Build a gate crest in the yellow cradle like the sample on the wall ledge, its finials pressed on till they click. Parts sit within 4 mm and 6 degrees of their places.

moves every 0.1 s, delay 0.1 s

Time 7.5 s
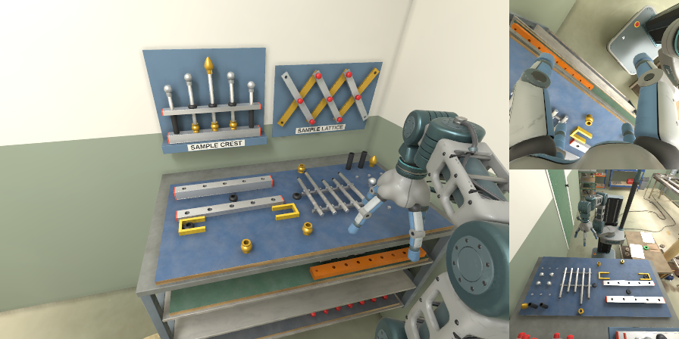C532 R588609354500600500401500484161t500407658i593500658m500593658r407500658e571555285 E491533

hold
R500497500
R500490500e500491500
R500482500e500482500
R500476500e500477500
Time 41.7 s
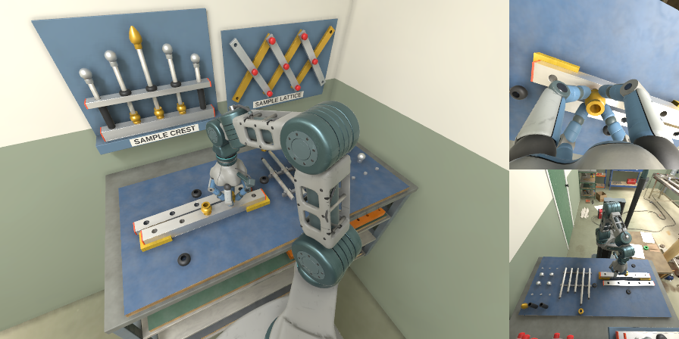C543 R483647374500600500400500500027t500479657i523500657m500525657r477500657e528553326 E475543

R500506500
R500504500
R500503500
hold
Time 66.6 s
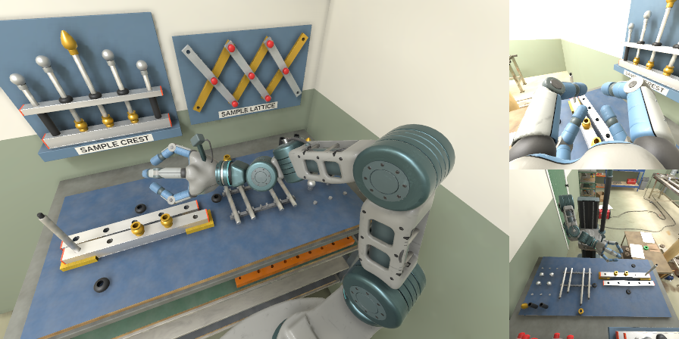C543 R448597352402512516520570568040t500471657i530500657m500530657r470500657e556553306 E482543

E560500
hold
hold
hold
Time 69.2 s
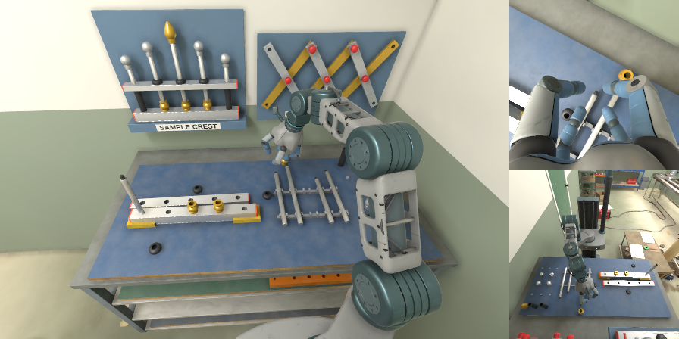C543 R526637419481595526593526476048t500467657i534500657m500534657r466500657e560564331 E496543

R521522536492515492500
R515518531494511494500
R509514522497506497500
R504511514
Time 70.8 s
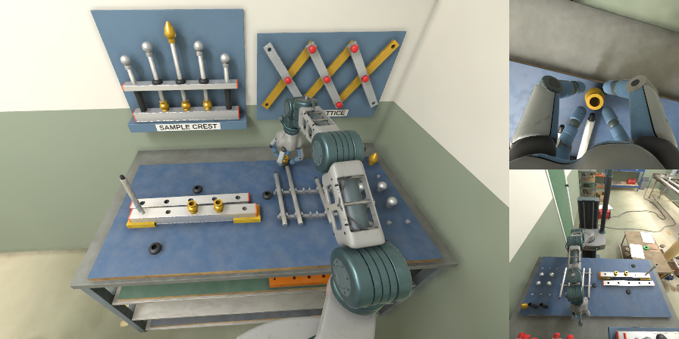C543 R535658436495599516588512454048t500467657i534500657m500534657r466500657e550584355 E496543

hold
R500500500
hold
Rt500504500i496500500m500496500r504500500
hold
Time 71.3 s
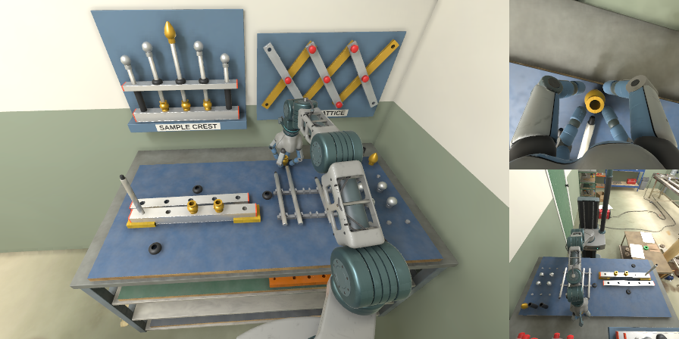C543 R535659437495598517588512455047t500468657i533500657m500534657r467500657e550585356 E496543

Rt500504500m500496500r504500500
Rt500504500i496500500m500496500r504500500
Rt500504500i496500500m500496500r504500500
Rt500504500m500496500r504500500
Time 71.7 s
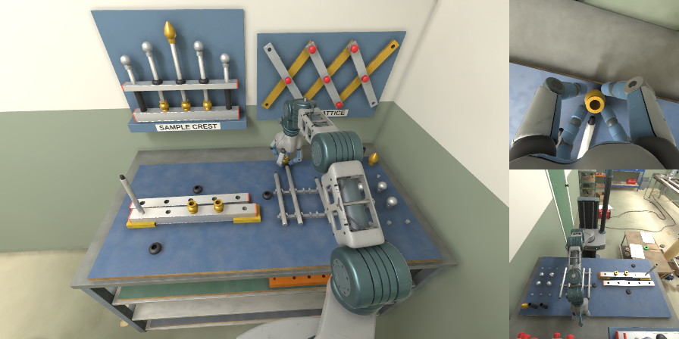C543 R535659437495598517588512455038t500472657i529500657m500529657r471500657e550585356 E496543

Rt500504500i496500500m500496500r504500500
Rt500504500i496500500m500496500r504500500
Rt500499500m500501500r504500500
Rt500501500i499500500m500499500r501500500
Rt500505498i493500497m500492497r507500497
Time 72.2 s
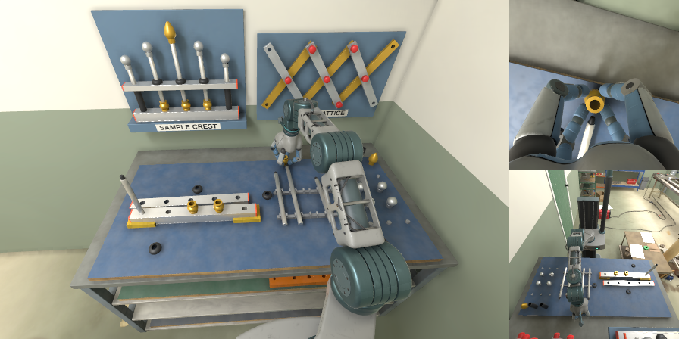C543 R535659437495598517588512455032t500476658i526500658m500526658r475500658e550585356 E496543

Rt500510496i486500494m500485494r514500494
R500499500t500512494i481500491m500481491r518500491
R500493500i482500492
R499487499i483500492
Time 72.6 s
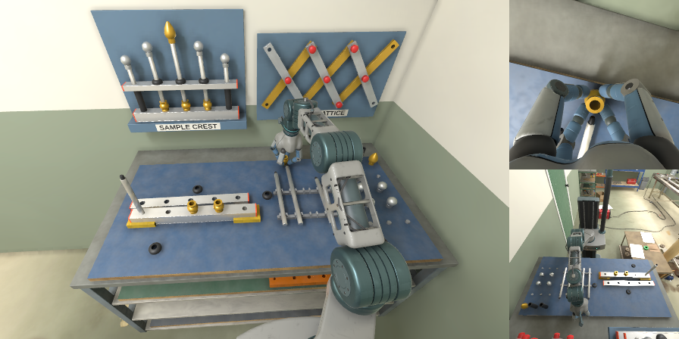C543 R535659437495599516588512455029t500477657i525500657m500525657r477500657e550585356 E496543

R493482495
R485479489t500510496
R474478482500498500500
R467479476500495500500e491484483
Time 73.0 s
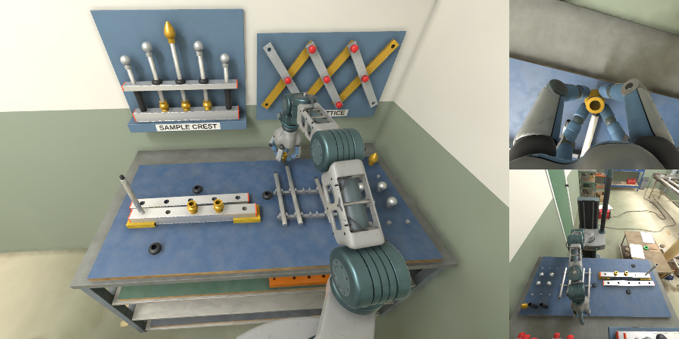C543 R531652435495598517588512455028t500478656i524500657m500525657r477500657e549581353 E496543

R461481472499493500500
R459483470499492500500
R456485469499491500500
R455487468499490500500
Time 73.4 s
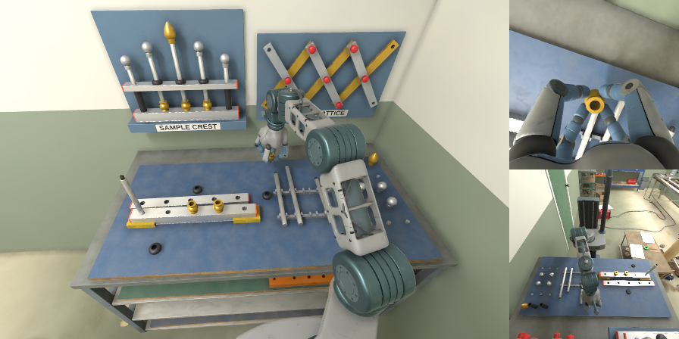C543 R514643422493599516593512464028t500477657i524500657m500525657r477500657e543572343 E496543

R455489467499489500500
R455490467500488500500
R455491468500488500500
R455492468499488500500e485497488
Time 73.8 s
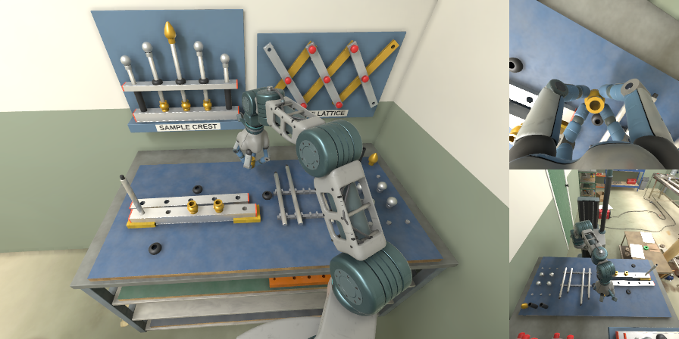C543 R497639410491599515597512478028t500477657i524500657m500525657r477500657e538568338 E496543

R455494468499488500500
R455494468499488501500
R454494467500488501500
R454496467500489500500
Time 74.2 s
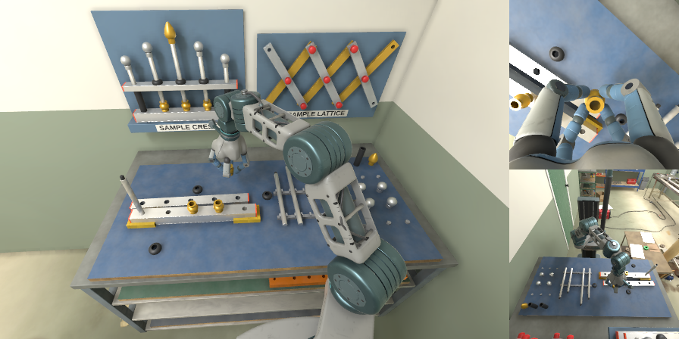C543 R475636395488599512599512497028t500477657i524500657m500525657r477500657e529566331 E496543

R455498467500489500500
R455498467500489501500
R455499468500491501500
R455501467500492500500
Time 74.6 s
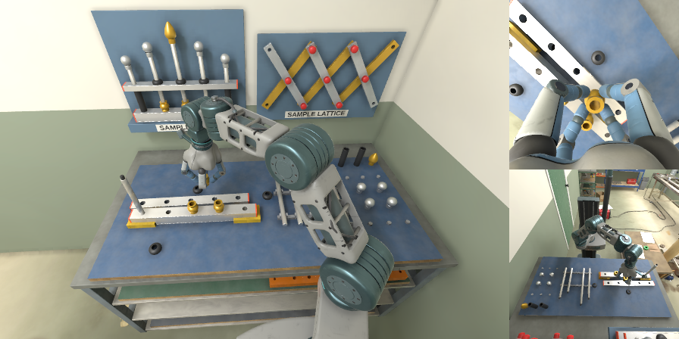C543 R458635382487599511599512511028t500477657i524500657m500525657r477500657e522566328 E496543

R456505468500493500500e474509493
R460507471500495500500e475509493
R469510476
R476513482
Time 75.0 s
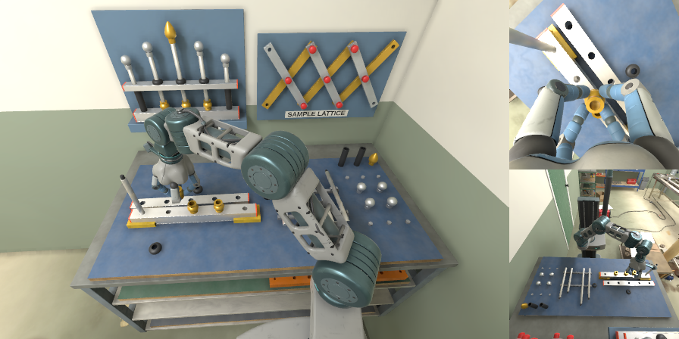C543 R440637369486599509597512521028t500477657i524500657m500525657r477500657e510568325 E496543

R486515490
R495513496500500501500
R499508499
hold
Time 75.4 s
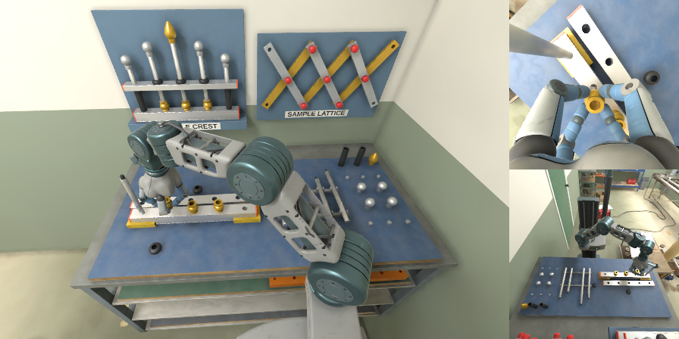C543 R433643364486599509597512521028t500477657i524500657m500525657r477500657e506570324 E496543

hold
hold
R501499500
hold
R501499500
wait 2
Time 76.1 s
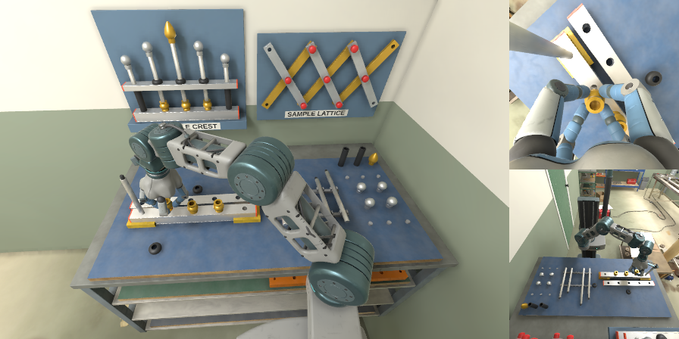C543 R433643364485598509597513521028t500477657i524500657m500525657r477500657e506570324 E496543

hold
R498503501501500499500
R495507502
R493509502
R495509502501500500500
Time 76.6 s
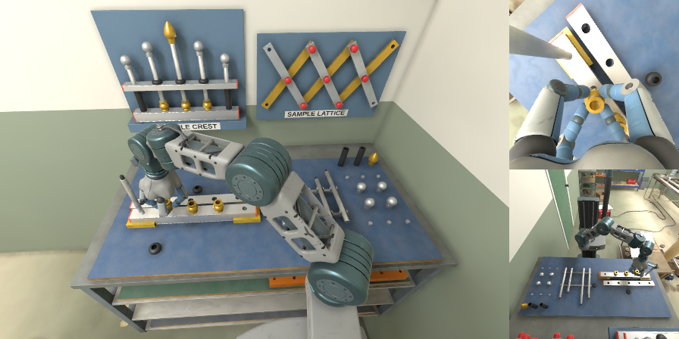C543 R432645364486599510597512522028t500477657i524500657m500525657r477500657e504571324 E496543

R497507501
R499505499
R500504499
R500503500
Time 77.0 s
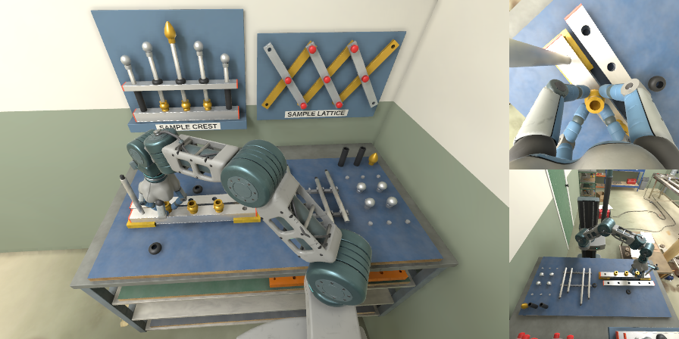C543 R431648365486598511597511522028t500477657i524500657m500525657r477500657e503572324 E496543

R500502500
hold
hold
hold
hold
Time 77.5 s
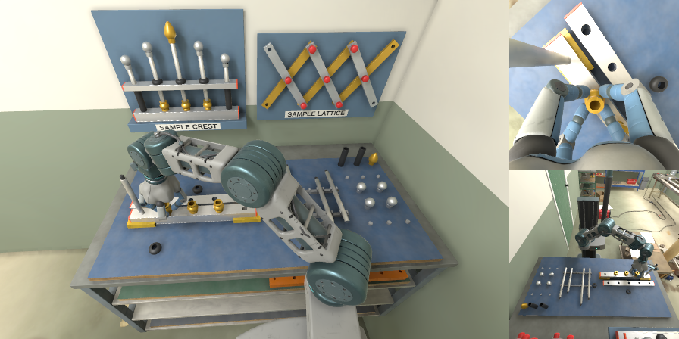C543 R430649365486598511597511522028t500477657i524500657m500525657r477500657e503572324 E496543

hold
R500501500
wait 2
R500501500t500508497i487500494m500486494r512500495
R500502500t500503499i496500498m500495498r504500498
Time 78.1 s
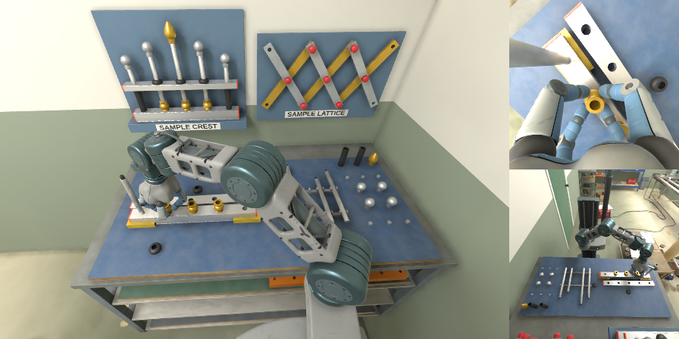C543 R430649365486598511597511522028t500477657i525500657m500525657r477500657e502572324 E496543

R500501500t500499500i501500500m500501500r499500500
R500500500t500497500i503500500m500503500r497500500
R500494500t500495500i505500500m500505500r495500500
R500487500t500492500i507500500m500508500r492500500
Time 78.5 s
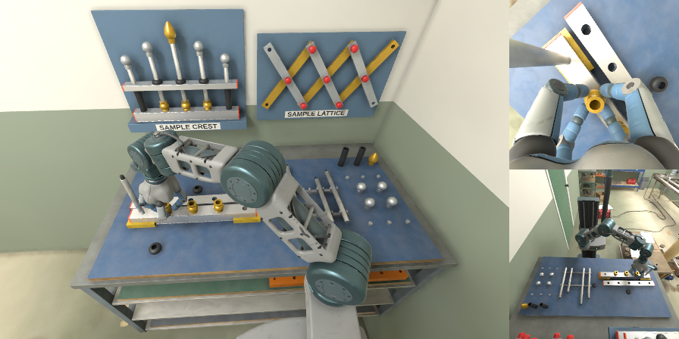C543 R430648364486598511597511522034t500474657i528500657m500527657r474500657e503572324 E496543

R501479500i505500500m500505500
R502476501
R507476502
R515480503
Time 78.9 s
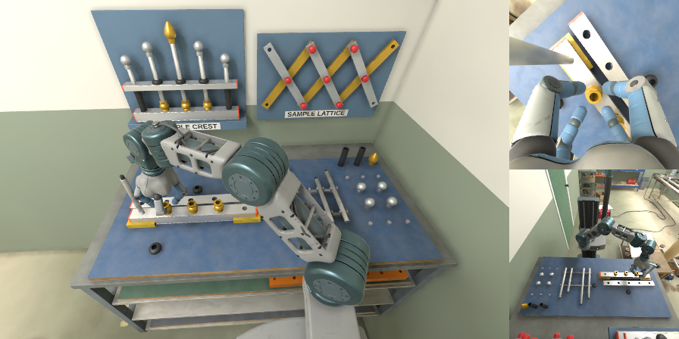C543 R432639365486598511597512522046t500467657i532500657m500532657r468500657e504569323 E496543

R528483506
R538486508499501499500
R547490510498503498500
R551494511497504497500
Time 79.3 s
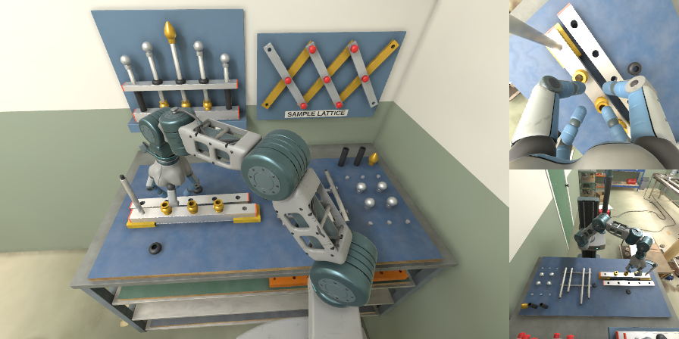C543 R444633367487599510597511521046t500467657i533500657m500532657r467500657e512566323 E496543

R553498511496506497500e533495502
R554500510496507496500
R554502509495509496500
R553503509495510496500
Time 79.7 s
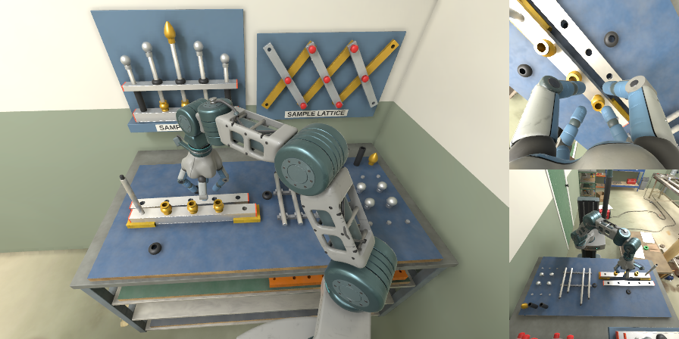C543 R466633372492599506599507511046t500467657i533500657m500532657r467500657e526562323 E496543

R553505509496511496500
R554506509496512496500
R554506507496513496500
R553507507496514496500
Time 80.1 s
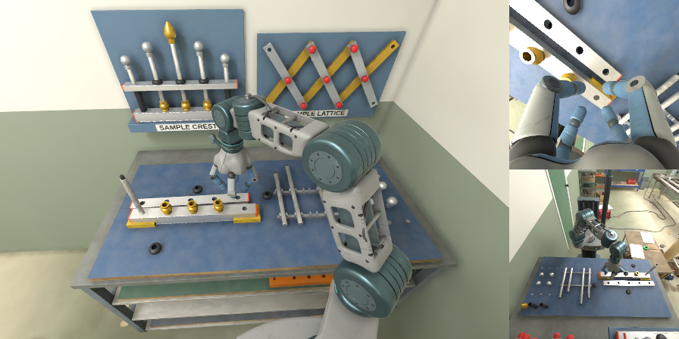C543 R489635375498600501600502494046t500467657i533500657m500532657r467500657e538560322 E496543

R553508506496515497500
R553508506497516497500
R554508505497516497500e524501497
R554509504497516498500
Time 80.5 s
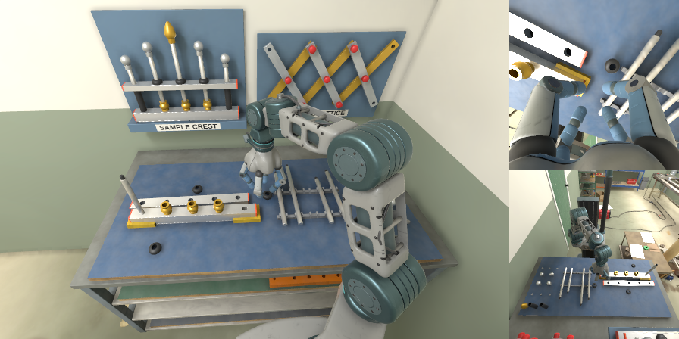C543 R512638378501600496596498472046t500467657i533500657m500532657r467500657e548558321 E496543

R554510503498516498500
R553509503498516498500
R553509502498515499500
R553510501499514500500
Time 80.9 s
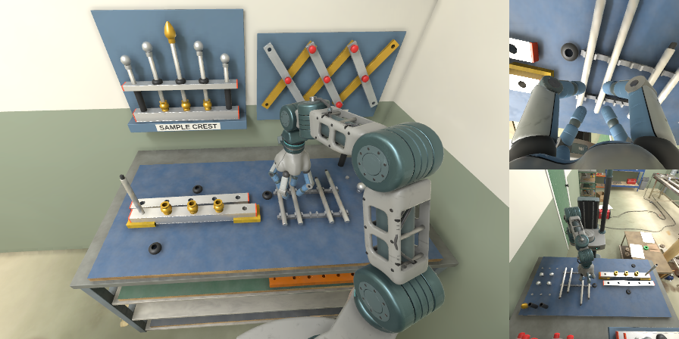C543 R535642379502600492587494450046t500467657i533500657m500532657r467500657e558558319 E496543

R552510500499513500500
R549509499499511499500
R542507499499508499500
R535506499499505500500e516504498
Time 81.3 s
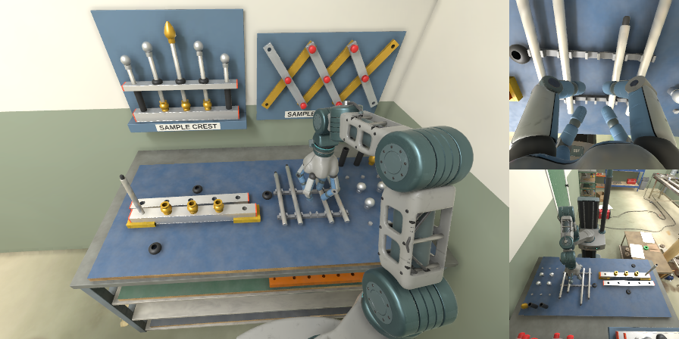C543 R556646379501600490576493436046t500467657i533500657m500532657r467500657e567558318 E496543

R523506499
R514506500
R505504501
hold
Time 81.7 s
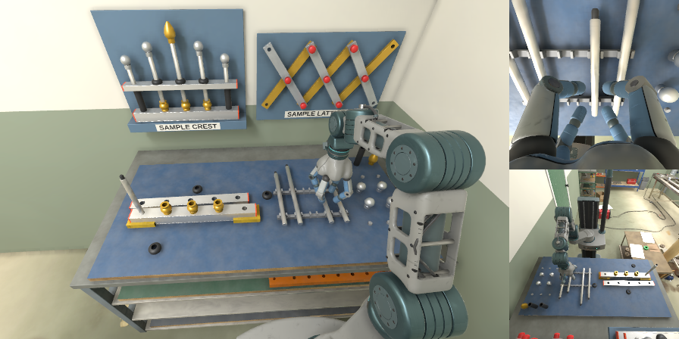C543 R565649378500599489575493434046t500467657i533500657m500532657r467500657e572559318 E496543

hold
hold
hold
R500500500
R500503501i498500500m500499500r501500500
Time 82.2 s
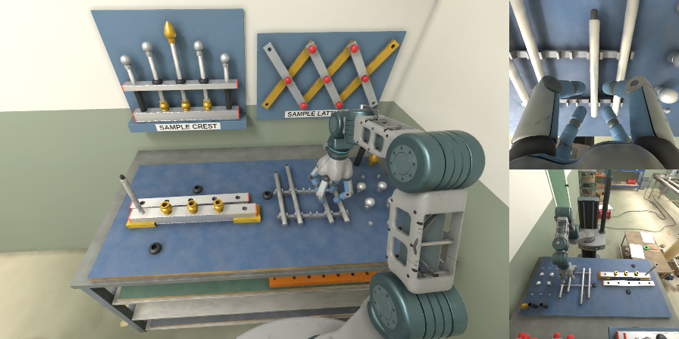C543 R565649379500599489575493434046t500467657i533500657m500532657r467500657e572560318 E496543

R500508504t500504499i492500498m500493498r507500498
R499514507t500501500i498500500m500498500r502500500
R499519510t500505498i492500497m500492497r508500497
R499519509t500500501i500500501m500500501r500500501
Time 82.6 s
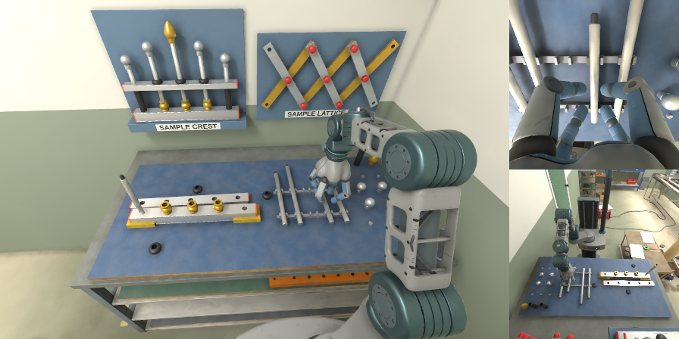C543 R565653381500599489575493434040t500469657i528500656m500529656r471500656e572561320 E496543

R499515508t500504499i493500498m500493498r507500498
R499509505t500499501i501500501m500501501r499500501
R500504502t500505499i493500498m500493498r507500498
Rt500499501i505500502m500505502r496500502
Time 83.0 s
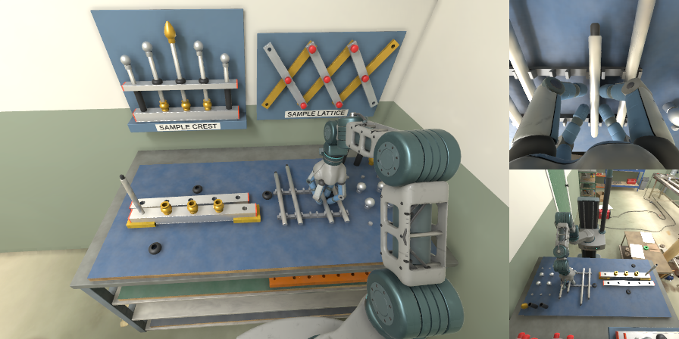C543 R565659383500599489575493434034t500472656i525500656m500525656r475500656e571564325 E496543

Ri506500502
Ri508500503r494500502
R500500500t500503501i498500501m500497501r502500501
Rm500496500
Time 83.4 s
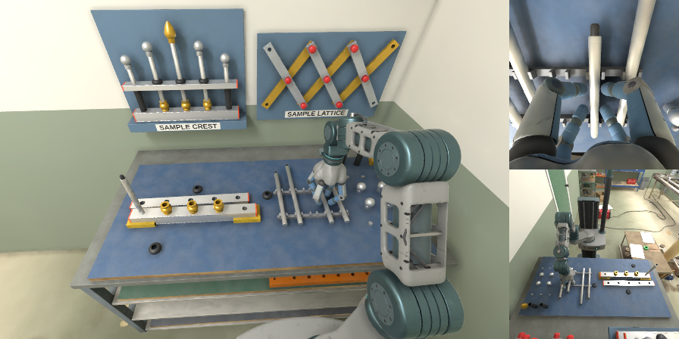C543 R565659383500599489575493434039t500471657i530500658m500529657r472500657e571564325 E496543

Rt500505500i494500499m500495500
Rt500506500i494500500m500495500r505500500
Rt500506500i494500500m500495500r505500500
Rt500505500m500498500r505500500
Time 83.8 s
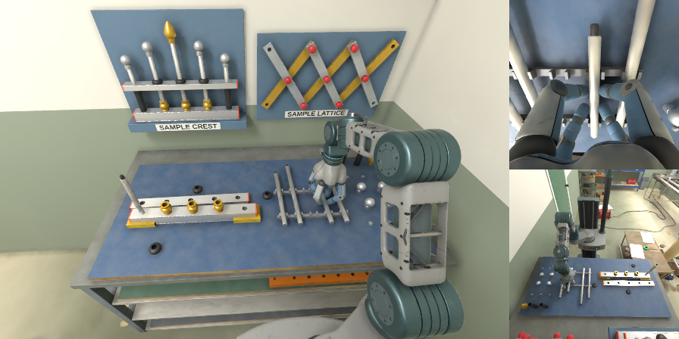C543 R565659383500599489575493434028t500477658i524500658m500524658r477500657e571564325 E496543

Rt500502499i498500499m500498499r501500499
Rt500510495i485500492m500485493r514500493
Rt500519489i472500483m500471483r527500484
Rt500524485i463500475m500464476r535500477
R500496500t500523486i465500477m500465477r533500478
R500489500t500522487m500466478r532500479
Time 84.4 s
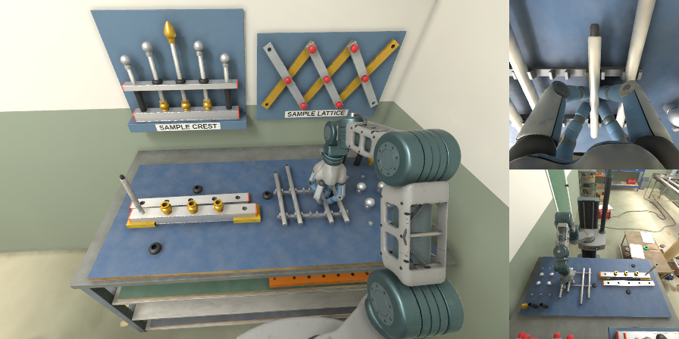C543 R565659383500599489575493434021t500481656i521500657m500521657r481500656e571564325 E496543

R499482500501500500500
R499478500502499501500
R494476498503498502500
R487474496506495504500
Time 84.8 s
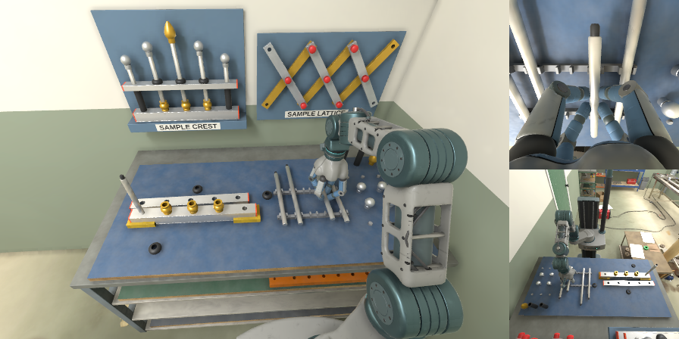C543 R564652383500600491575494434020t500481656i521500657m500520656r481500656e571561322 E496543

R479475495509493507500
R474477495511491509500
R472480496512490509500
R472483497513490509500
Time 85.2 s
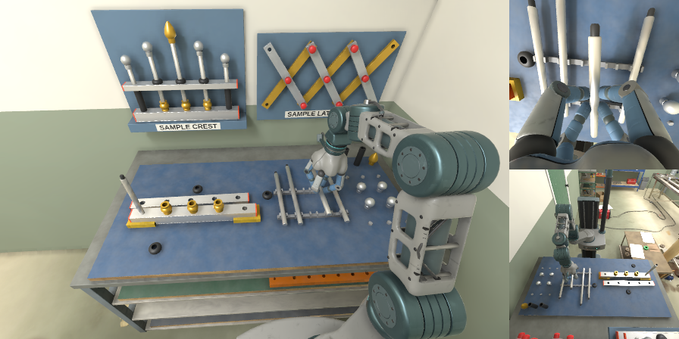C543 R556642382492600503581508442020t500481656i521500657m500520656r481500656e572557312 E496543

R473485497514490510500
R475486497514490510500
R476487498514490510500
R477488499514491510500
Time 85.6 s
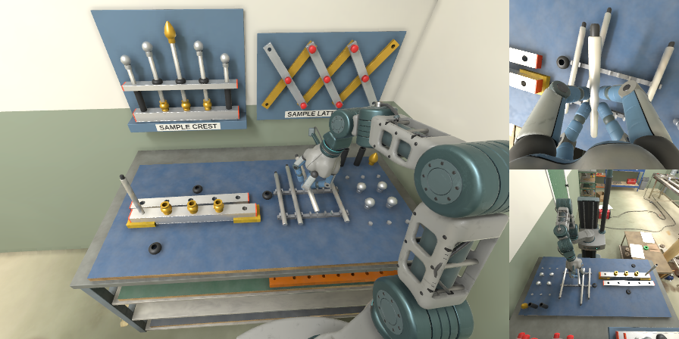C543 R543635381475594522586532460020t500481656i521500657m500520656r481500656e575553299 E496543

R478488499514491510500
R479489498514491509500
R479489498515491509500
R478490498515492510500
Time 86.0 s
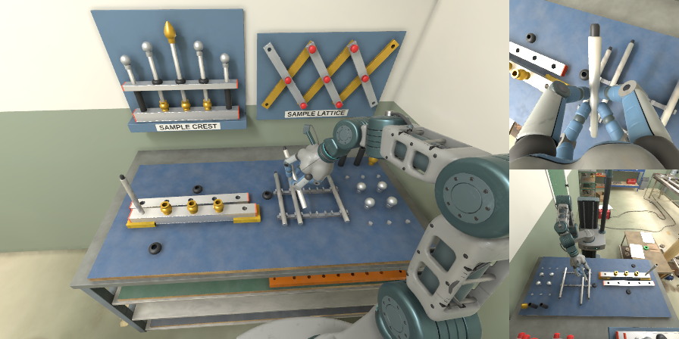C543 R535630381461585535585548478020t500481656i521500657m500520656r481500656e576552294 E496543

R479490497515493510500
R479491497516493509500
R479490497516494509500
R478490496516494510500
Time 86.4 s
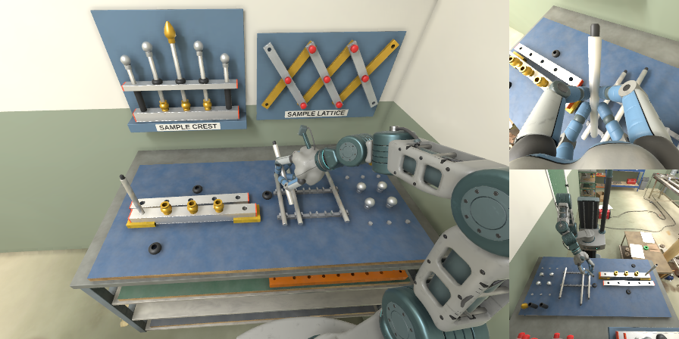C543 R524625381445567549578563502020t500481656i521500657m500520656r481500656e578551287 E496543

R477491495516495510500
R477492494516495510500
R475492492516496510500
R474493491517497510500e498505506
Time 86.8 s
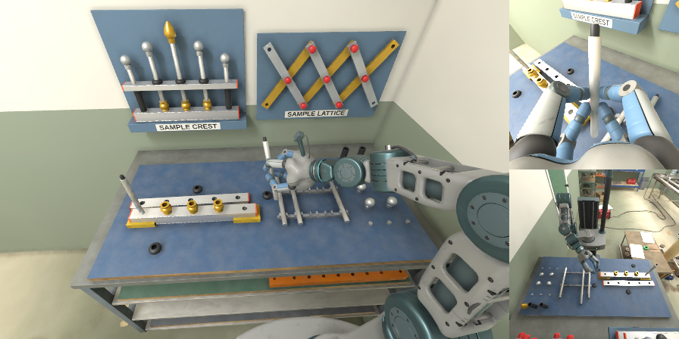C543 R515621379434549557569569521020t500481656i521500657m500520656r481500656e578551287 E496543

R473496488516497510500
R475499485515498509500
R479505487513499508500
R484511489510500506500
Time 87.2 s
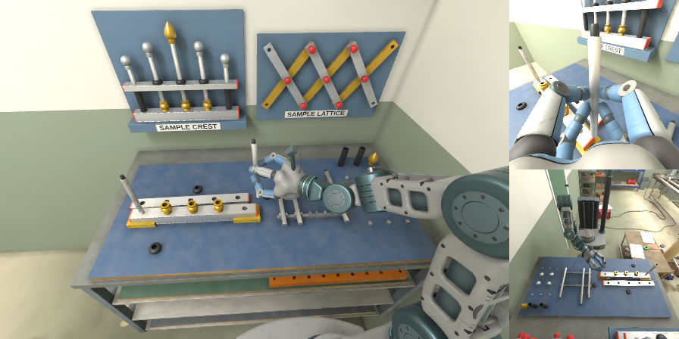C543 R504619374426525563558571540020t500481656i521500657m500520656r481500656e576554291 E496543

R491515492507500505500
R496515497
R500512501501500501500t500521488m501466477
R500505500
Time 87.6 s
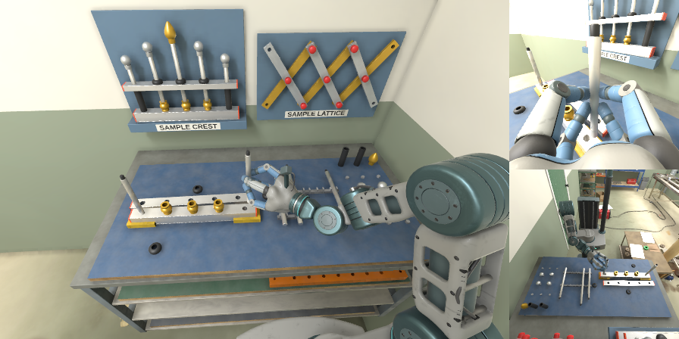C543 R499624371425514565553570547020t500481656i521500657m500520656r481500656e572559301 E496543

hold
hold
hold
R496502497i466501477m501466477
R492504494i466501477m501466477
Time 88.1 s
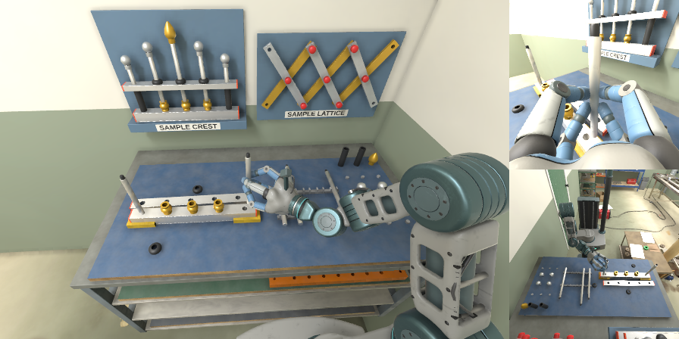C543 R499626371425513565553570547020t500481656i520500657m500520656r481500656e571560303 E496543

R490506493i466501477m501466477
R491505493i466501477m501466477r532501479e494503499
R495505496i466501477m501466477r532501479e497505497
R499505498i466501477m501466477r532501479e498504499
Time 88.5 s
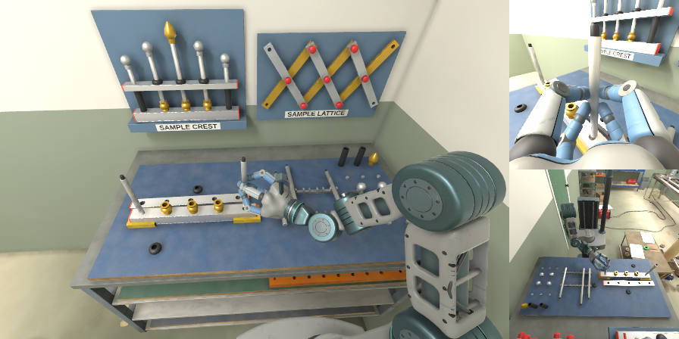C543 R496628368425513564553570548020t500481656i520500657m500520656r481500656e569560303 E496543

R500505500i466501477m501466477r532501479e499504502
R500505500i466501477m501466477r532501479
R500506500i466501477m502466477r532501479
R500506499501500500500i466501477m502466477r532501479
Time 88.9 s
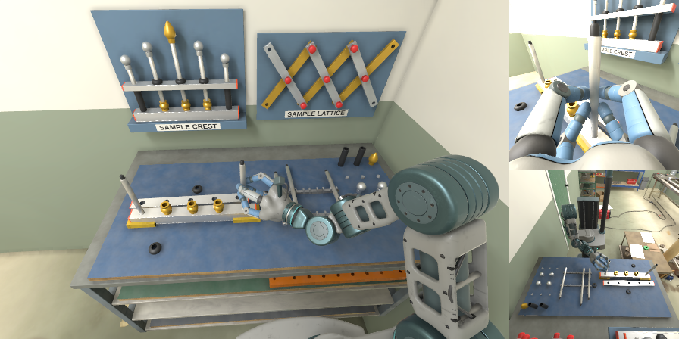C543 R495630368425513565553570547020t500481656i520500657m500520656r481500656e568563304 E496543

R500505500i466501477m502466477r532501479
Ri466501477m502466477r532501479
Ri466501477m502466477r532501479
Ri466501477m502466477r532501479
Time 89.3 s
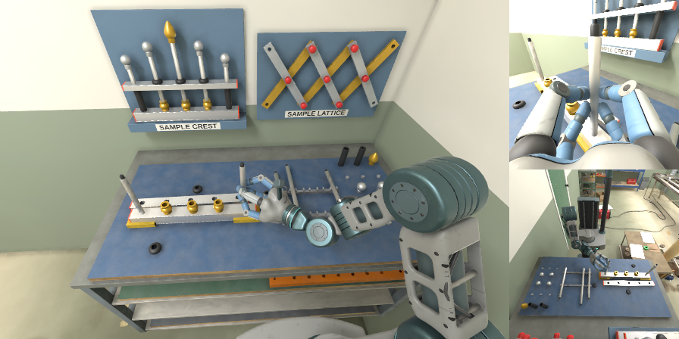C543 R495632368425513565553570548020t500481656i520500657m500520656r481500656e568564305 E496543

R500501500i466501477m502466477r532501479
R500506499i466501477m502466477r532501479
R500511499i466501477m502466477r532501479
R500513500501500500500i466501477m502466477r532501479
R500513500i466501477m502466477r532501479
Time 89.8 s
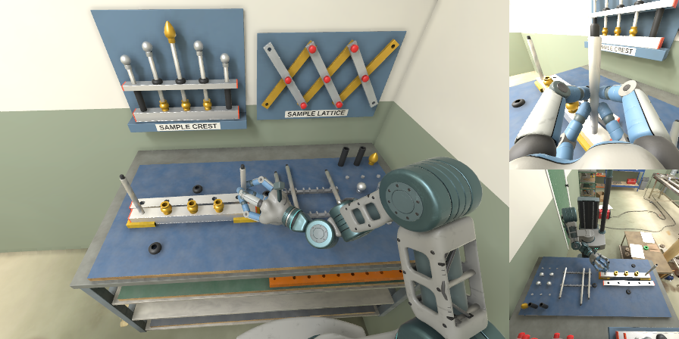C543 R495634367425513565553570548020t500481656i520500657m500520656r481500656e567566307 E496543

R500510500i466501477m502466477r532501479
R500506500i466501477m502466477r532501479
R500503500i466501477m502466477r532501479
Ri466501477m502466477r532501479
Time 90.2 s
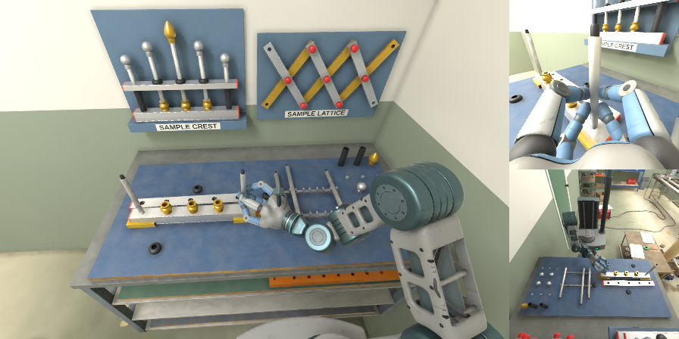C543 R495638367425512565553569548020t500481656i520500657m500520656r481500656e567571310 E496543

Ri466501477m502466477r532501479
Ri466501477m502466477r532501479
Rt500516492i473501484m502473484r525501485
R500501500t500505498i490500496m501490496r509500496
Rt500499500i501500500m500501500r499500500
Rt500497500i503500500m500503500r497500500
Rt500496500i505500500m500505500r495500500
R499500500t500488500i511500500m500512500r488500500
